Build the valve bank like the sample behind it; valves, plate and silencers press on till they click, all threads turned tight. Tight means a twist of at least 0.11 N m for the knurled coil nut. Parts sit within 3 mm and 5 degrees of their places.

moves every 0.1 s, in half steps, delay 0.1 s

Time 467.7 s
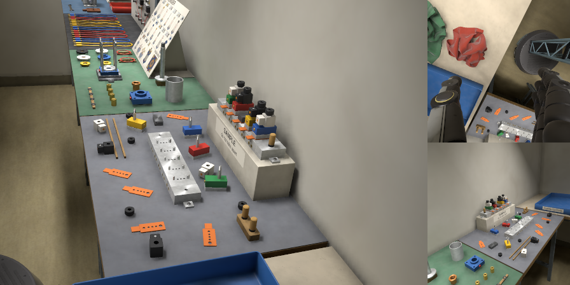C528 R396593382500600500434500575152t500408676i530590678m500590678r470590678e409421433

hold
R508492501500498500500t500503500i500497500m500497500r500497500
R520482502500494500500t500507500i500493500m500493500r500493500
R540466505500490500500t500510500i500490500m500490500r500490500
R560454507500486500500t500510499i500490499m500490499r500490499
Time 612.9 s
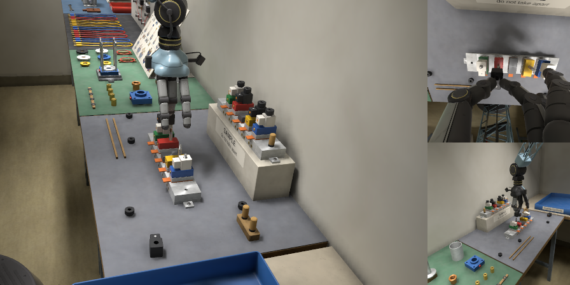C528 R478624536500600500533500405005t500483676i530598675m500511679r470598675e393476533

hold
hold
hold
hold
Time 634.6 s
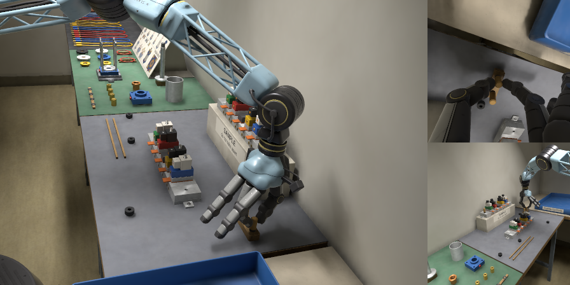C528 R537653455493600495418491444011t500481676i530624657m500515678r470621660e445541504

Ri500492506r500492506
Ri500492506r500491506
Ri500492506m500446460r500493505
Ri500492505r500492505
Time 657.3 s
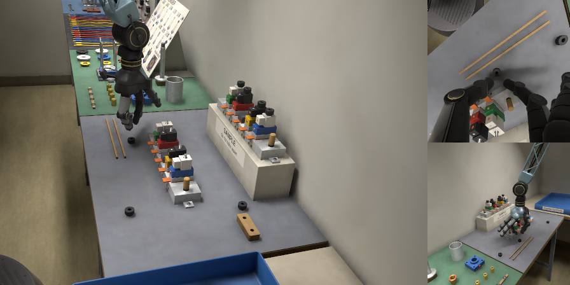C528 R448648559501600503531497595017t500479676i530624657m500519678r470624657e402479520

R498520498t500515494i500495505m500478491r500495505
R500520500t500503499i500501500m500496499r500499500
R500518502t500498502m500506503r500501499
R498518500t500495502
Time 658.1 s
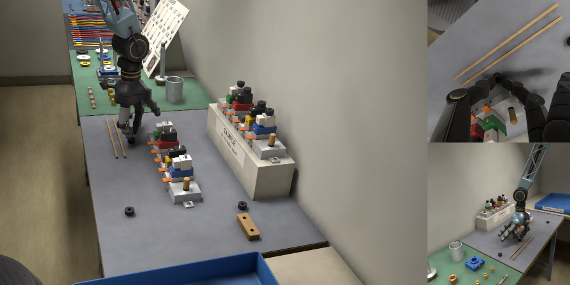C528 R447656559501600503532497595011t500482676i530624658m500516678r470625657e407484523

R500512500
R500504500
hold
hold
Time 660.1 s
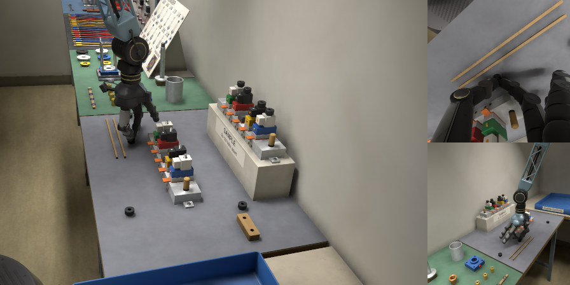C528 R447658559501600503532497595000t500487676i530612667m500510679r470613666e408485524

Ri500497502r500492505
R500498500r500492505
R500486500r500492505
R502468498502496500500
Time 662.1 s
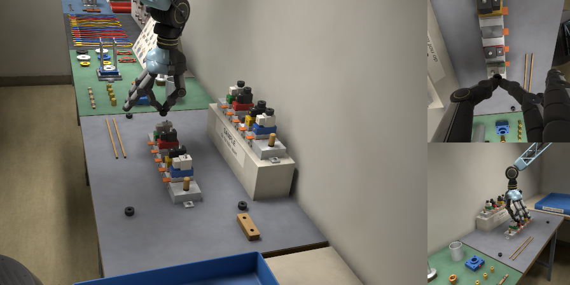C528 R473628551496600500404496473000t500487676i530606671m500510679r470599675e414490480

R515506494500462500500
R508506499500480500500e512516487
hold
hold
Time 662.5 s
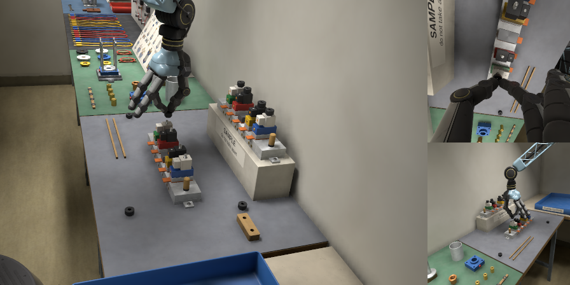C528 R476629550496600499413496450000t500487676i530606671m500510679r470599675e418494476

hold
R496506503
R495510505
R496512503498500498500
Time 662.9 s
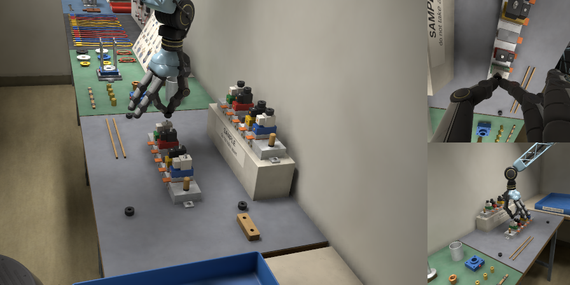C528 R475629550497600499413496451000t500487676i530606671m500510679r470599675e418495476

R498512502
R500514500
R500514502
hold
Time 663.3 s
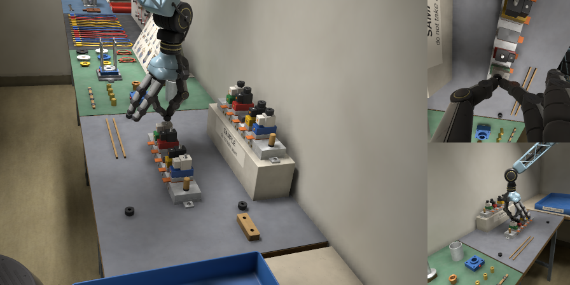C528 R475632550498600498413497451000t500488676i530606671m500510679r470599675e419495477

hold
R500500500
hold
R500502500t500520490i500502499m500467481r500500499
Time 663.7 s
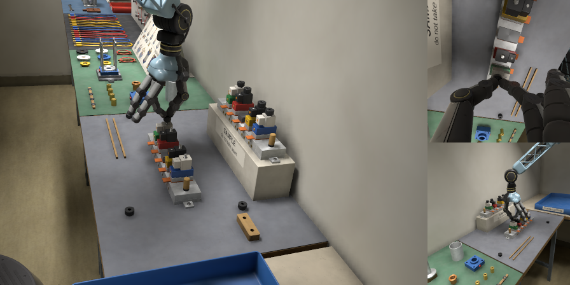C528 R475633551498600498413497451000t500488676i530606671m500510679r470599675e419496478

R500512500t500522488m500465478
R500520502500508500500t500523488m500464478r500499500
R500518502500542500500r500496502
R502518502500578502500
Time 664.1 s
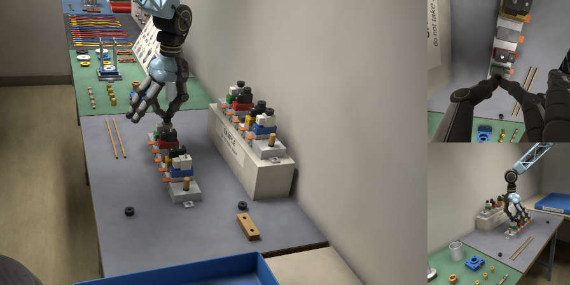C528 R475633551498600498411497455000t500488675i530608670m500510678r470598675e420496478

R501518504502598502500r500497501
R501518504502604500500
R501518504500604500500
R501518504500604500500
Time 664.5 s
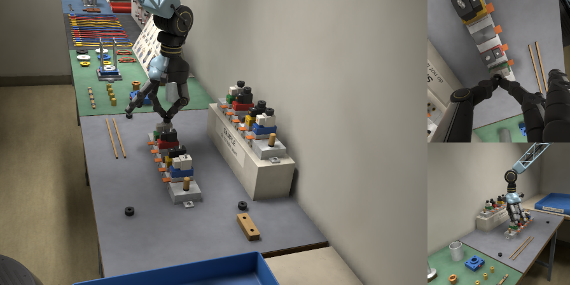C528 R475633551497600501402497522000t500488675i530608670m500510678r470594676e417491485

R502518502500604500500
R502518502502604500500e491488539
R502518502502604500500
R502518502502606500500
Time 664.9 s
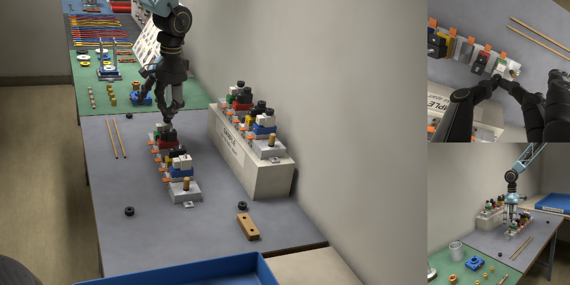C528 R476633551499600502443497582000t500487675i530608670m500510678r470594676e413486494

R502518502502608502500
R502518502502606502500
R502518500500604500500
R502518500500604500500
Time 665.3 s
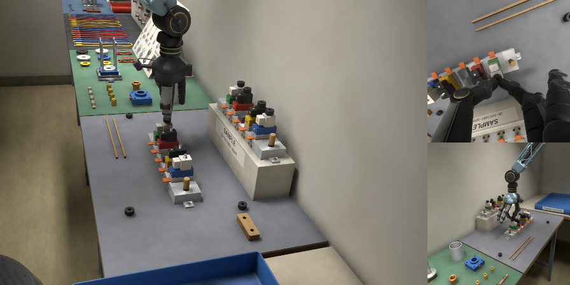C528 R476633551500600503514497599000t500487675i530608670m500510678r470594676e409482504

R500518500502604500500
R500518500502604500500
R500518500500604500500
R500518500500604500500
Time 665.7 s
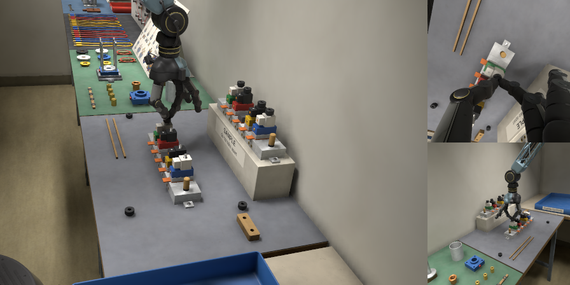C528 R476633550503600502577497564000t500487675i530608670m500510678r470594676e404480514

R500520500500604498500
R498520500500604498500
R498520502500606500500
R498520502500608500500
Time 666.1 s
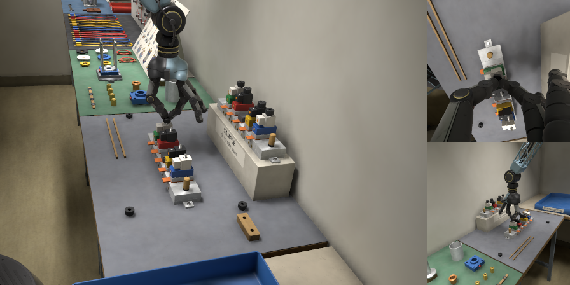C528 R476633550504600500600496495000t500487675i530608670m500510678r470594676e400479526

R498520502500608500500e491514555
R498520502500608500500e491516553
R498520502500608500500e493518558
R498520504498608500500e492520562
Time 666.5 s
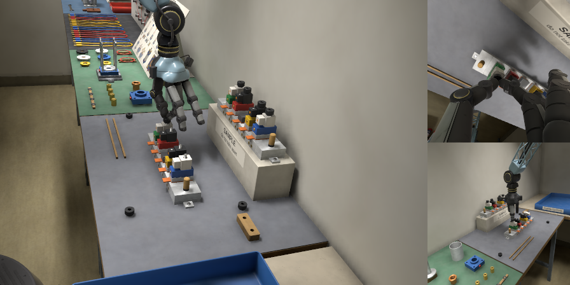C528 R476633549502600498568497427000t500487675i530608670m500510678r470594676e397480536

R498520504498608500500
R498520504500608500500
R498520504500608500500
R498520504500610500500
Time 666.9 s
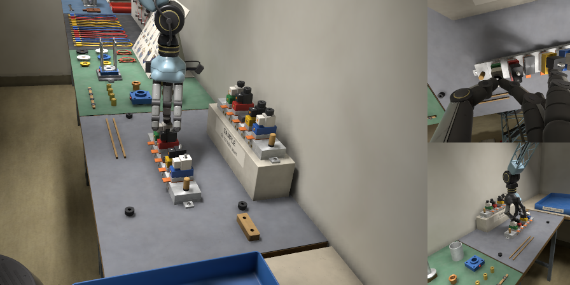C528 R475633549500600497498497400000t500488675i530608670m500510678r470594676e394483547

R498520504500610500500
R498520504500608502500
R499520506500608502500
R499520506500608502500
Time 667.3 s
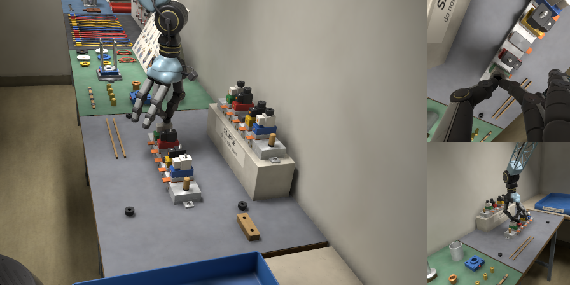C528 R475633550498600498429497430000t500488675i530608670m500510678r470594676e391487558

R500520504500606500500
R500520504500600500500
R500520504500566502500
R500520504500528502500
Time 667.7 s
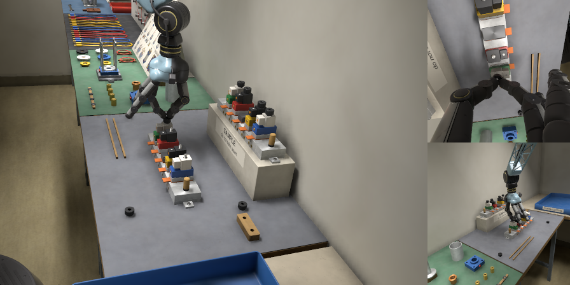C528 R475633550498600500400498495000t500487675i530608670m500510678r470594676e389492567

hold
hold
R500510500
R500502500t500518491i500503497m500471483r500507497
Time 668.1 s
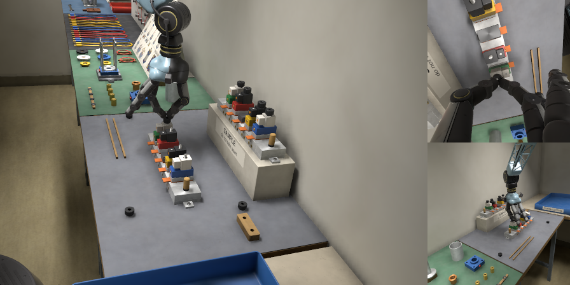C528 R475633550497600500400497500000t500487675i530608670m500510678r470594676e389493569

R500496498500492500500t500506497i500511492m500488494r500520489
R500494498500480500500t500497500i500514489m500502499
R502494498500448500500t500496501i500511491m500505500r500519487
R502494498500418500500t500495501m500506500r500514489
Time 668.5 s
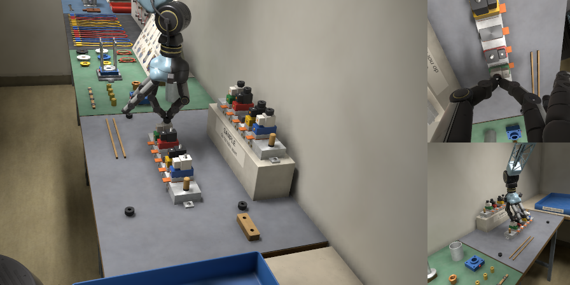C528 R475633550497600499401497490000t500486675i530619662m500510678r470612667e389492568

R500498498500400500500t500497500i500505496m500504500r500510492
R500500500500396500500t500499500i500503497
R502500500500394500500i500505496
R502500498500394500500i500505496
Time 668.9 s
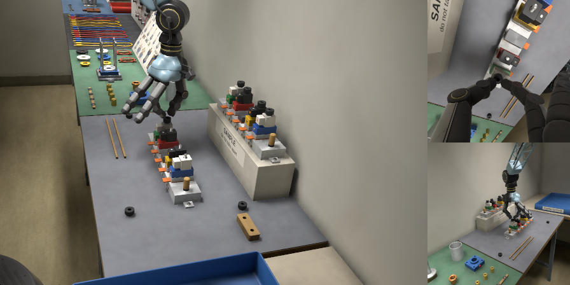C528 R475632550498600497432497427008t500483676i530619662m500515678r470625657e390488560

R500500498500394500500
R500500500500394500500
R500500500500394500500
R502500500500396500500
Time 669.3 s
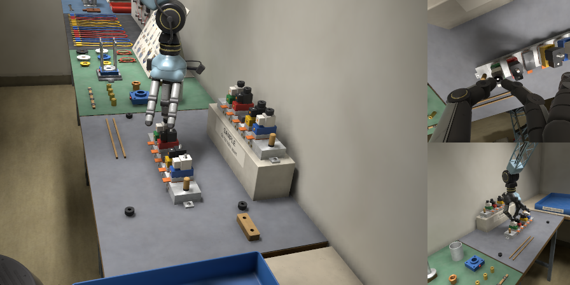C528 R476632550500600496502496400008t500483676i530624657m500515678r470625657e393483551

R502500500500396500500
R502500500500394500500
R500500500500394500500e518488440
R500500500500396500500
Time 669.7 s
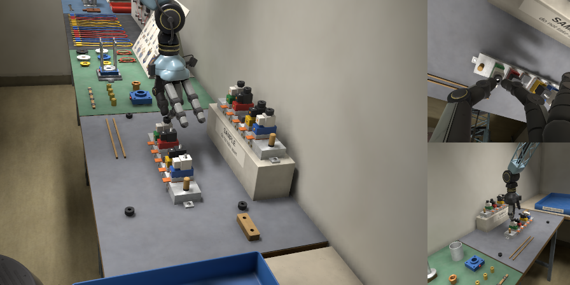C528 R476633550503600497570496429008t500483676i530625657m500515678r470625657e395480541

R500498502500398500500
R500500502500398502500
R500500502500400502500
R500500500502400500500
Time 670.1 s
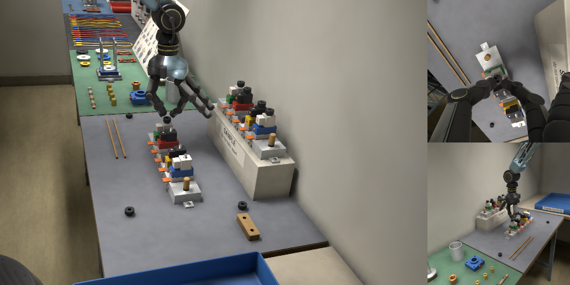C528 R476632551504600499600496496008t500483676i530625657m500515678r470625657e398479529

R500500502502400500500
R500500500500400500500
R500502500500400500500
R498500500500398502500
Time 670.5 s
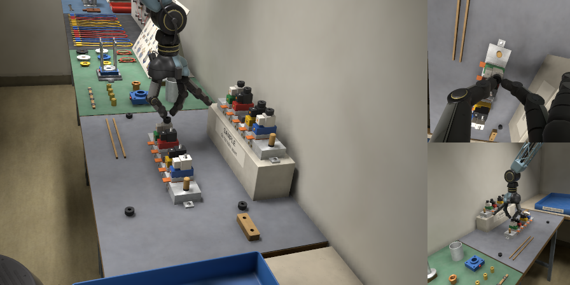C528 R476632551503600502577496563008t500483676i530625657m500515678r470625657e402479519

R498500500500398502500
R500500500500400500500
R500500502502400500500
R498500500502398500500
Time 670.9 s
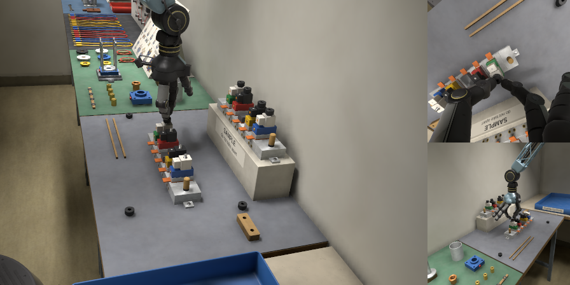C528 R476633551501600503515497599008t500483676i530625657m500515678r470625657e406480508

R498500500500394500500
R498502500500394500500e525522447
R500500500500394500500
R500500496500396500500
